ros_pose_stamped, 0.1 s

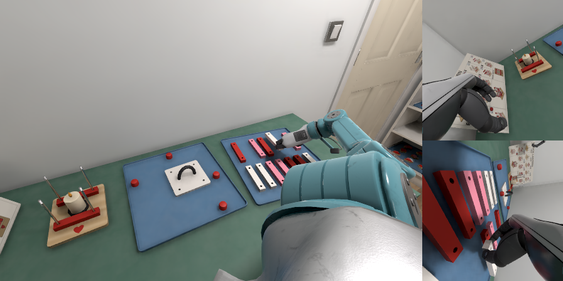R 208 -766 44, 46 -43 -78, 69 73 0, 7, tips 16 31 124, 16 63 125, 6 44 63. L 483 69 225, 0 0 -100, -99 16 0, 50, tips 15 -14 124, 21 -79 125, 4 -79 125. Base. Head -59 37. Camera 120 -75 559, 41 -68 -60, -86 -52 0
right_pose: {position: {x: 0.2085, y: -0.7663, z: 0.0443}, orientation: {x: 0.348, y: 0.876, z: -0.123, w: 0.309}}
right_gripper: {position: 0.0073}
right_thumb: {thumb_x: 0.0156, thumb_y: 0.0312, thumb_z: 0.1238}
right_index: {index_x: 0.0163, index_y: 0.0626, index_z: 0.1249}
right_middle: {middle_x: 0.0065, middle_y: 0.0443, middle_z: 0.0629}
left_pose: {position: {x: 0.4827, y: 0.0686, z: 0.2249}, orientation: {x: -0.649, y: 0.760, z: 0.002, w: 0.000}}
left_gripper: {position: 0.0502}
left_thumb: {thumb_x: 0.0150, thumb_y: -0.0142, thumb_z: 0.1240}
left_index: {index_x: 0.0209, index_y: -0.0795, index_z: 0.1251}
left_middle: {middle_x: 0.0037, middle_y: -0.0794, middle_z: 0.1255}
base: {forward: 0.0000, left: 0.0000, turn_left: 0.000}
head: {pan: -1.028, tilt: 0.649}

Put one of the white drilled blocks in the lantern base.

right_pose: {position: {x: 0.2319, y: -0.7312, z: 0.0643}, orientation: {x: 0.342, y: 0.878, z: -0.122, w: 0.312}}
right_gripper: {position: 0.0000}
right_thumb: {thumb_x: 0.0171, thumb_y: 0.0453, thumb_z: 0.1193}
right_index: {index_x: 0.0181, index_y: 0.0490, index_z: 0.1203}
right_middle: {middle_x: 0.0065, middle_y: 0.0448, middle_z: 0.0626}
left_pose: {position: {x: 0.4827, y: 0.0687, z: 0.2248}, orientation: {x: -0.649, y: 0.760, z: 0.002, w: 0.001}}
left_gripper: {position: 0.0500}
left_thumb: {thumb_x: 0.0152, thumb_y: -0.0140, thumb_z: 0.1240}
left_index: {index_x: 0.0209, index_y: -0.0797, index_z: 0.1251}
head: {pan: -1.025, tilt: 0.649}
